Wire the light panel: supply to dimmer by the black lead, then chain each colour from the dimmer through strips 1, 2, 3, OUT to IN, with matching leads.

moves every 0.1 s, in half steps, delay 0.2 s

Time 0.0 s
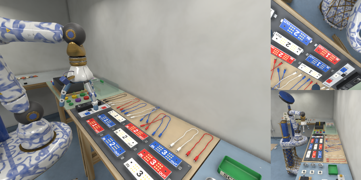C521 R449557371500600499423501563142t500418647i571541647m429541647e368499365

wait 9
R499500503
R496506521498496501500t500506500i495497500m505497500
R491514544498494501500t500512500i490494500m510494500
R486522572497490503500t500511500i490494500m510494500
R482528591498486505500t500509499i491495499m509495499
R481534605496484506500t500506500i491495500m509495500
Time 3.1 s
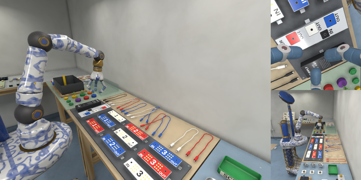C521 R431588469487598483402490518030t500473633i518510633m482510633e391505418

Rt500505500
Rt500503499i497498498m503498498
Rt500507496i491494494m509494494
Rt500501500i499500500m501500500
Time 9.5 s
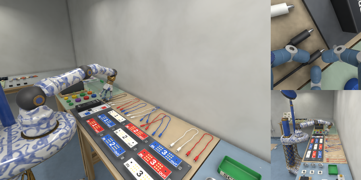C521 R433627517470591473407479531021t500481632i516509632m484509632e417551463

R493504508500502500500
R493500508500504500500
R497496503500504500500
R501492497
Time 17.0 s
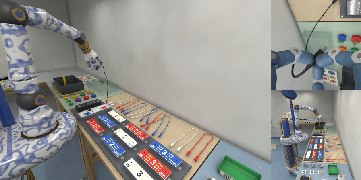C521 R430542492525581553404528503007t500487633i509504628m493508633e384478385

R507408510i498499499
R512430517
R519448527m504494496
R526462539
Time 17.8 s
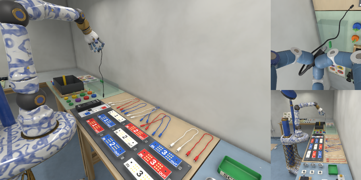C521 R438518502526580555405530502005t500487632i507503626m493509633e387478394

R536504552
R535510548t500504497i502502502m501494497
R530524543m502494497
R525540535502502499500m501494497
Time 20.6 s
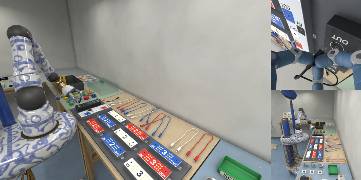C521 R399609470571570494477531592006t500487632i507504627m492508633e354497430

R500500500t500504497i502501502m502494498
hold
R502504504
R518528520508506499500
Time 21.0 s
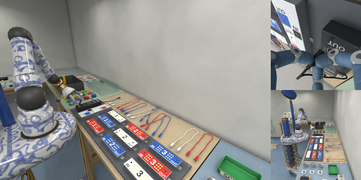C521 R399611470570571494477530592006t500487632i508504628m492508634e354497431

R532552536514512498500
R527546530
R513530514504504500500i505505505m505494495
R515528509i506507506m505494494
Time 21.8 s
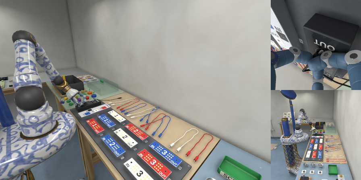C521 R403617476567575497480522595003t500486633i501496621m494508632e355501437

R516530502498504496500
R513530501501502502500
R511530500501502506500
R511528500499502503500
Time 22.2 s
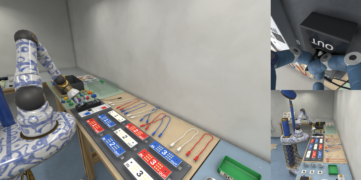C521 R403618476561579498479519596002t500486632i498498619m495509632e358499436

R510524502498502495500
hold
hold
hold
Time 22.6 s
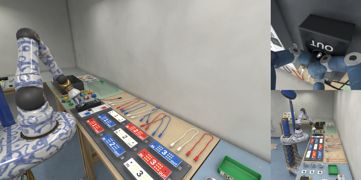C521 R403619476557582499478517596002t500486633i497498618m496509631e360498436

hold
hold
hold
hold
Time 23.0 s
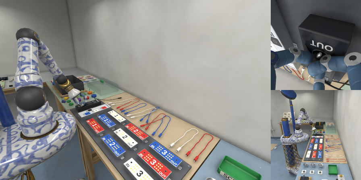C521 R403619476557582499478517596002t500486633i497498618m496509631e360498436

hold
hold
hold
R513520501494502476500
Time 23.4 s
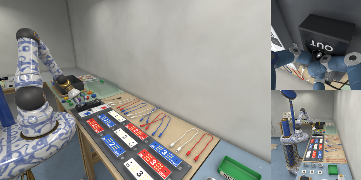C521 R403619476557582499478517596002t500486633i497498618m496509631e360498436

R513516501491502465500
R510514498492502468500
R507512497495502478500
R506506495
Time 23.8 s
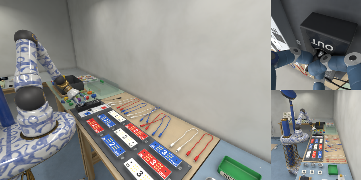C521 R403617476566575497480521596002t500487632i497498619m496509631e355501437

R506498495
R505500496
R503502497t500506497i507504507m505491495
hold
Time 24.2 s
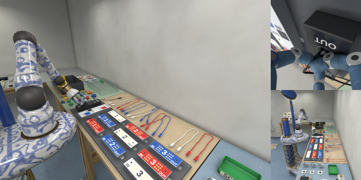C521 R403616476569572495482523596001t500488632i501501623m495510633e354501437

hold
Ri505503506
hold
hold
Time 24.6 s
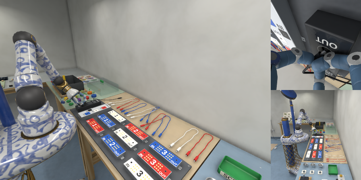C521 R403616476570572495483523596001t500488633i501502623m495510633e353502437

hold
R497506493490506507500
R492506488481512517500
R490504487478516523500t500505498i505502505m506491494
R488504488479514522500
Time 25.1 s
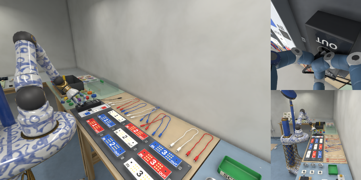C521 R403616475567574490485527595001t500488633i501501623m495510633e357501438

R492506493485510516500
R499508498t500505497i504503504m506492494
R503510501
R507512501
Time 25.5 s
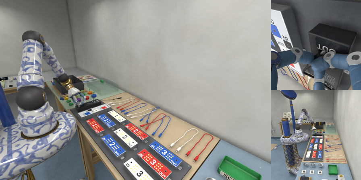C521 R401617473555580476489536593000t500488634i501501623m495510634e364501441

R510512502
R510514502500500500500
R509516500
R506516499501500502500t500506496i507506509m502490495
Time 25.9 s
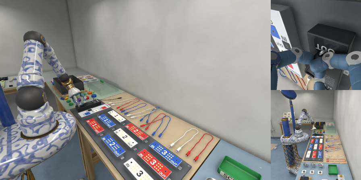C521 R402618473554580476488536593000t500488634i501499621m497510633e364501441

R504516498502500504500
R504516498502500504500
R504516498501500502500
hold
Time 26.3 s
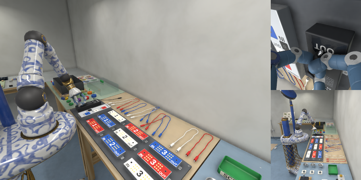C521 R402618473552583477487534593001t500487633i499498620m498509632e366500441

hold
R505512498497500493500
R505506498494500487500
R500502496
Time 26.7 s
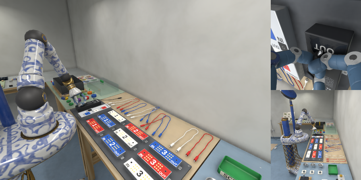C521 R402618473550583478486533593001t500487633i499498620m498509632e366500441

R495498494497500493500
R495490494
R494484496e489494490
R497488497t500505497i507505507m502491495
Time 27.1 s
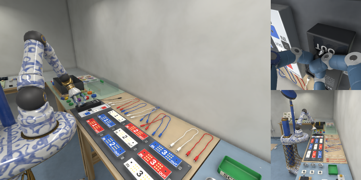C521 R401617473555580476488535593000t500488633i500500623m497510633e364501440

Rt500504497i507505506
hold
Rm503492495
hold
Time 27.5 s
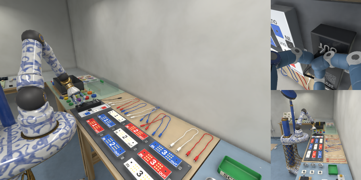C521 R401616472555580476488536593002t500488634i504502625m495510634e363500439

hold
R500502500
R500506500
R500508500
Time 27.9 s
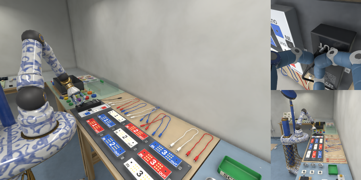C521 R401616472555580476488536593004t500488633i507503627m495510634e363500439

R500508500m505493494
Ri501503503
R502506499t500506496i502502503m504491494
Rt500507496i501502503
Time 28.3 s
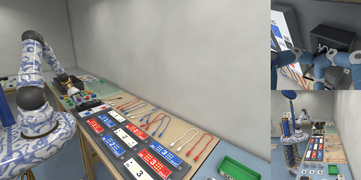C521 R400616473555580476488536593004t500487633i506502626m496510633e363500440

hold
R502504499
R502496499
R502488499
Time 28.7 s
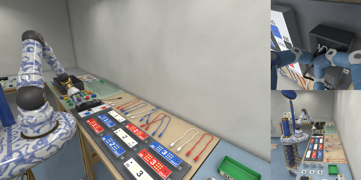C521 R400616473555580476488536593003t500487634i505502626m496509633e363500440

R502484499
R502484499t500505497i503503503m502491496
R500490500
hold
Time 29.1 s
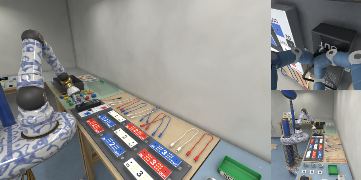C521 R401614472555580476488536593004t500488634i506502627m495510633e363499438

Ri501502502
hold
hold
Ri500500501m503493496
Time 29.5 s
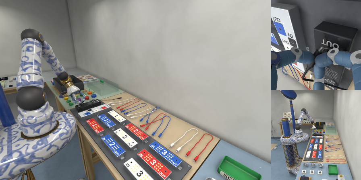C521 R401613473555580476488536593005t500487634i508504628m495509634e363499438

hold
hold
hold
R503498501496488511500
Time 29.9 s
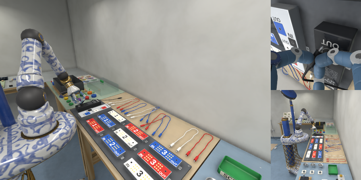C521 R401613472555580476488536593005t500487634i508503628m495510634e363499438

R506498504493476523500t500505497i499500500
R507498506493470527500
R508498507494468527500i499500499m504493495
R506498508494466527500i498500499m505493495
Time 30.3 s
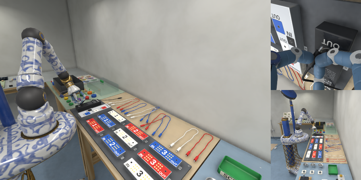C521 R401613473550584479475537589005t500487634i508503628m495510634e369496436

R507500506495466528500t500506496m505493494
R507500506496468526500i499501501m505492494
R505500506498468525500i500501501
R504502505500466524500t500505497m504492496
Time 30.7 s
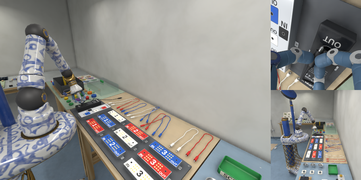C521 R402614475537592486448533578005t500488634i507503628m495510633e377492433

R506504504503464525500t500504497i501502502m503492496
R507504506504464523500t500505497
R507504506504464523500i500501501m504492494
R504504505504464523500t500506496m505492494
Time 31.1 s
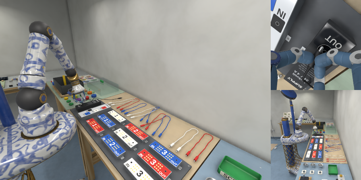C521 R403614476522597494423521560005t500488634i507503628m496510634e385490429

R506504504505464522500
R506504504506466519500
R504502505507470515500
R502500504504482509500t500505497m504492495
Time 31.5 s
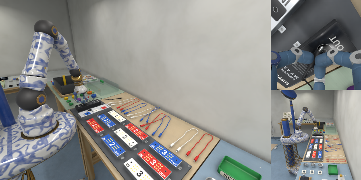C521 R404616477508600501408507539005t500488634i507503628m496510634e394489427

Rt500504497i501502501m503492496
R500500500
hold
hold
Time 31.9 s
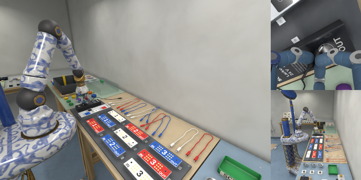C521 R404616478504600503405503531005t500488634i508503628m496510634e397489426

R500504500
R500506500503498501500
R500508500
R499506498500500500500
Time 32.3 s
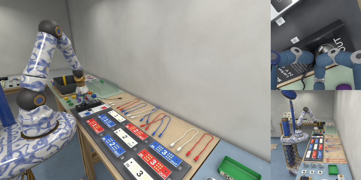C521 R404616478504600504405502531006t500487634i508504629m496510634e397489426

R499506498
R500506500
R500498500
R500496500t500505497i499501501m503493495
